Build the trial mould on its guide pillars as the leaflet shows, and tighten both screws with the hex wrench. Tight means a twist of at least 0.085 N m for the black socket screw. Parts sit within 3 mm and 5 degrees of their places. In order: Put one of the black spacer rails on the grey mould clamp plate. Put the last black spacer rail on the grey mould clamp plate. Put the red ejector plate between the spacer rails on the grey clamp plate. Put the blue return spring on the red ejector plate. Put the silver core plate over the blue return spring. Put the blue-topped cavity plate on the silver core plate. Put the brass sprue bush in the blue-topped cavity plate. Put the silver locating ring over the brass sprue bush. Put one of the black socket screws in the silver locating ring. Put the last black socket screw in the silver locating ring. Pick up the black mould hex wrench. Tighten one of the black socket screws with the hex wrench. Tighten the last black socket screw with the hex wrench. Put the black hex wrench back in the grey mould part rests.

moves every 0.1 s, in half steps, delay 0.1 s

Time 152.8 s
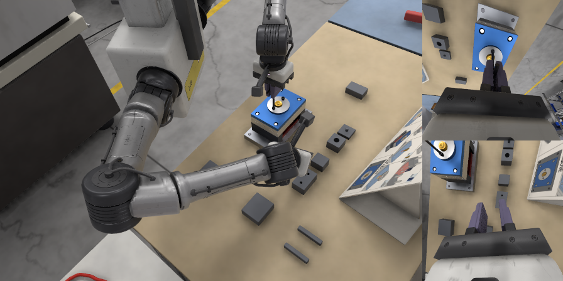C553 R525700381530576558589500454026e434647331 L516698433500600499422500562004e525619508

hold
L502502500502500500500
L502504500
L500508502
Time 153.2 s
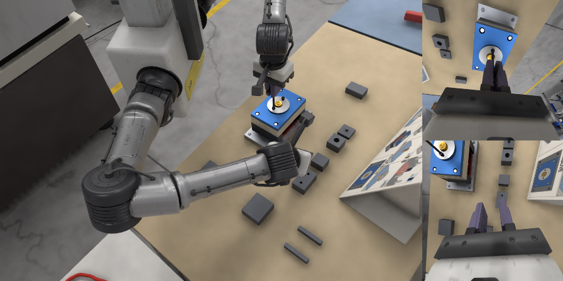C553 R524700381530576558589500454026e434646331 L516697433499600500422500562004e525619508

L500510502
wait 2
L500500502
L500494502500502500500
L502494502500518500500
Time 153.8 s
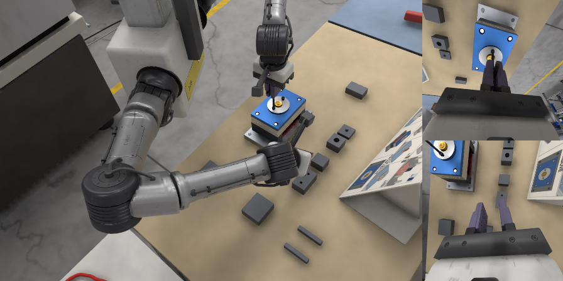C553 R524700381530576558589500454026e434647331 L516698433500600499422500562004e525619508

L502496500502534500500
L500502500502526500500
L500506500
L500508500
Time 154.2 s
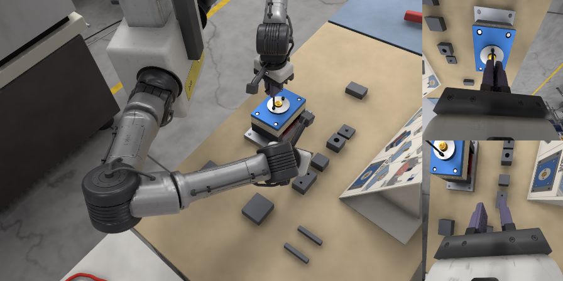C553 R525700381530576558589500454026e434647331 L516697433500600500433500574004e527621509

L500510502
L500510502500500498500
hold
hold
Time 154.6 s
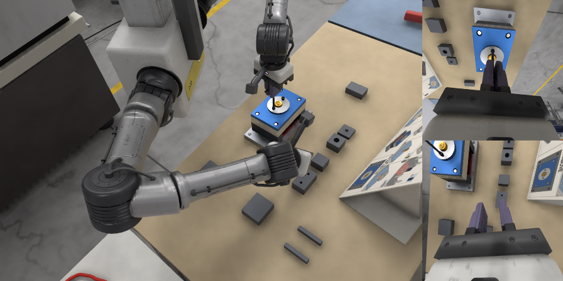C553 R525700381530576558589500454026e434646331 L516697433499600499434500575004e528621509

L502504502
L502494502
hold
hold
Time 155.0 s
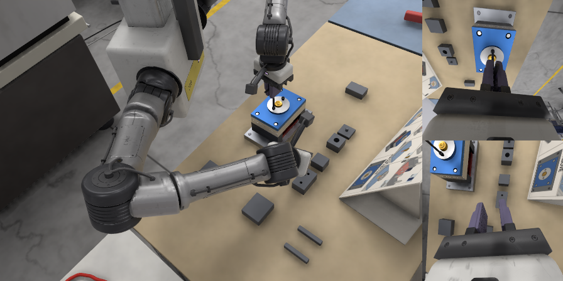C553 R524700381530576558589500454026e434647331 L516698433500600499434500575004e528622509

L502500502
L502504502
L502506502
L502508502
L502506502
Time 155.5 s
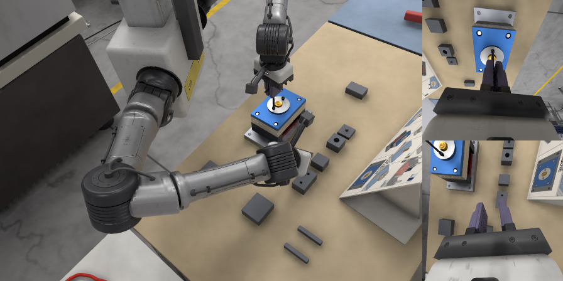C553 R524700381530576558589500454026e434646331 L516698433499600499434500575004e528622509

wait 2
L502500502
L502494502502494498500
L502494502502462498500
L502496504502432500500e467468493
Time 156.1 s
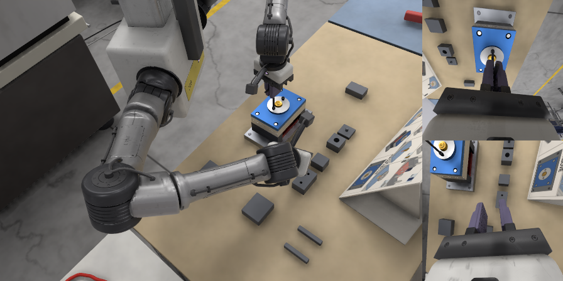C553 R524700381530576558589500454026e434647331 L516698433500600499433500574004e528622509

L500502502502448500500
L500506502502480498500
L498510500500496500500
L500512502
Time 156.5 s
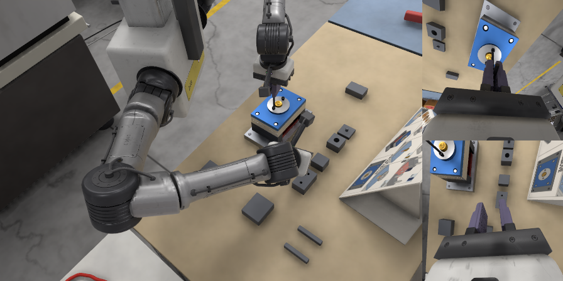C553 R525700381530576558589500454026e434646331 L517697433500600500412500548004e523617508

hold
hold
hold
L498500500502504498500
L498486500500508498500
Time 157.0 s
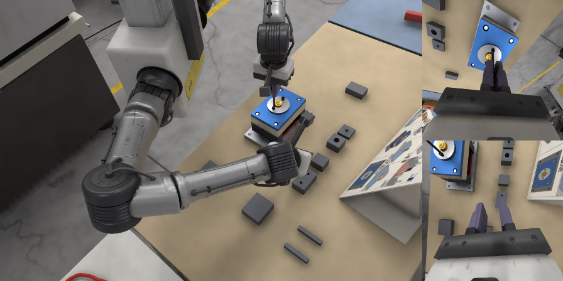C553 R525700381530576558589500454026e434647331 L517697434500600499412500547004e523617508

L498466500500524500500
L500454500500540500500
L500470498500554500500
L498492498500560500500
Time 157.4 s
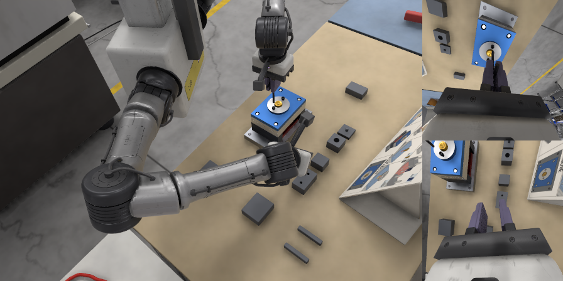C553 R525700381530576558589500454026e434647331 L516691434500600500421501562004e524617510

L498504498500548500500e516518503
L500506500500532500500
L500506500
L500504500500504500500
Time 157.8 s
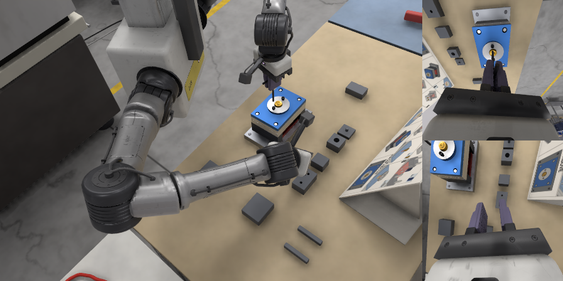C553 R524700381530576558589500454026e434647332 L516691433500600500447501585004e528621511

hold
hold
hold
L502506500500484500500
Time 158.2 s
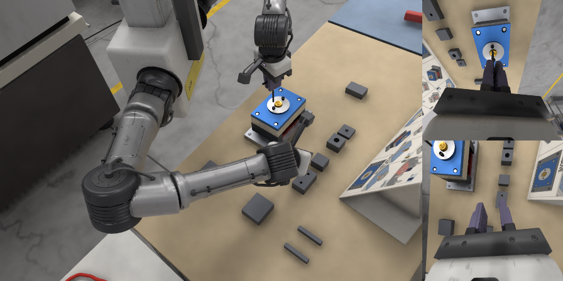C553 R525700381530576558589500454026e434647332 L516691433500600500449501586004e528622511

L502512498500466500500
L500516498500460500500
L500516500500464500500
L500516502500478500500
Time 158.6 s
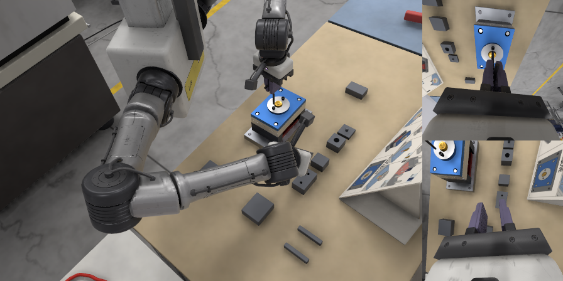C553 R525700381530576558589500454026e434647332 L516694433500600500431500572004e527620510

L500514500e495496494
L500508500500498500500
hold
hold
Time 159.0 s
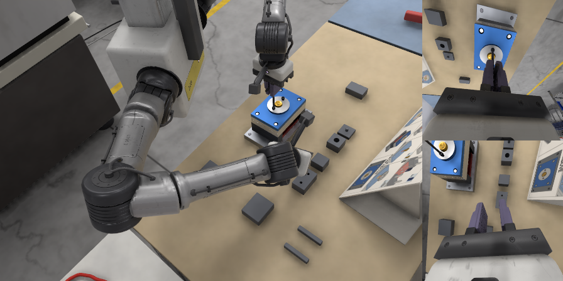C553 R525700381530576558589500454026e434647331 L516696433500600500426500567004e525620509

hold
L500504500
L500506500
L500508500
L500508500
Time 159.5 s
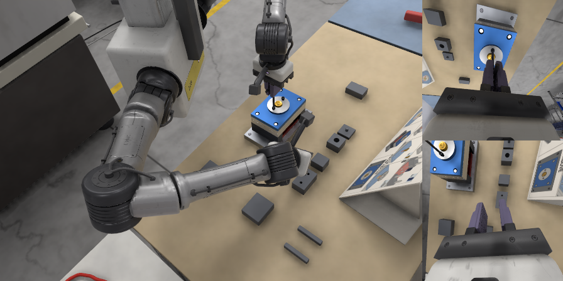C553 R525700381530576558589500454026e434647331 L516697433500600500426500567004e526620508

L500508500
L500508500
L500506500
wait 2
L502500502
L502494502
